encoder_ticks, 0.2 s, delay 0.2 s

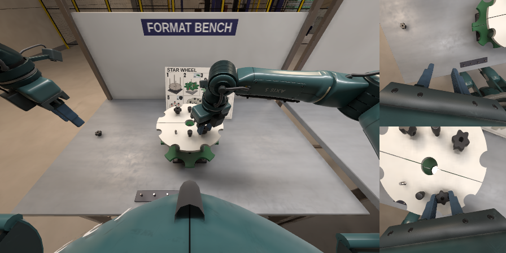R joints 94 30 -89 112 -95 84 52, 428 -53 212, 18 10 -98, 49 -87 0, 28. L joints 123 77 -100 120 -76 97 19, 374 327 309, 13 -6 -99, -42 -91 0, 43. Torso joints 412. Base. Head 0 45. Camera 111 0 542, 71 0 -71, 0 -100 0
3116,2392,1036,3320,962,3008,2644,28,3443,2927,906,3409,1188,3152,2260,43,412,0,0,2048,2048,2559

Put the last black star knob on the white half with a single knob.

3116,2392,1036,3321,961,3008,2645,43,3444,2927,906,3409,1188,3152,2260,43,412,0,0,2048,2048,2558
